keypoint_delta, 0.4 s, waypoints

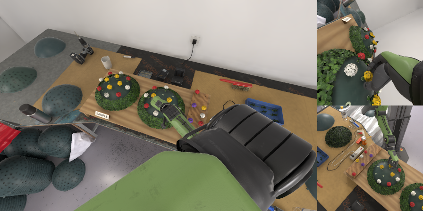R 0 711 423, 15 84 53, -83 -18 53, 34, tips 15 21 125, 24 71 126, 7 70 126, -10 40 64. Head -33 60. Camera 940, 0 87 50, 100 0 0

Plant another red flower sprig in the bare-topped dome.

R500498499507502496493499504t500497500i500505499m500505499r500500502 E501500
